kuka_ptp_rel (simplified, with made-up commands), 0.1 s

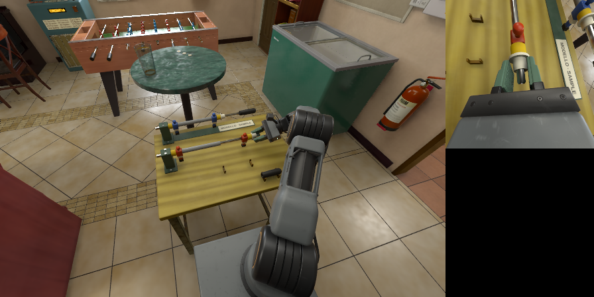R joints 35 60 70 54 88 22, 561 -162 80, 16 87 -47, 94 1 35, 28. Torso joints 407. Camera 15 144 692, 63 -17 -76, -26 -97 0

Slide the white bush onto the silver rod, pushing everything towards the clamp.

PTP_REL {A1 -0.72, A2 -2.88, A3 3.67, A4 -0.73, A5 -4.06, A6 -0.33}
GRIP(25.6)
